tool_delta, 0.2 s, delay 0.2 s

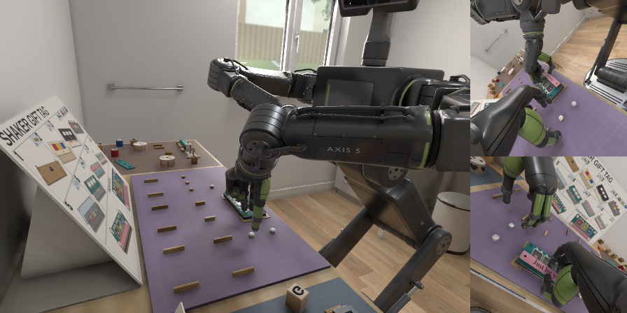R 55 313 645, -1 100 1, -92 -1 -39, 6, tips 18 32 106, 18 61 107, 6 45 66, -10 41 59, -22 41 54. L 48 281 494, -1 100 0, 14 0 -99, 58, tips 15 -10 124, 24 -83 125, 6 -83 125, -10 -40 66, -21 -39 60. Base. Camera 345, 1 31 95, 100 -5 0

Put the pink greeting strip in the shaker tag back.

R499500505500500500496t500502499i500497499m500500500r499500501l501500500 L500500504500500500501t500500500i500500500r500500500l500501500 B500500500
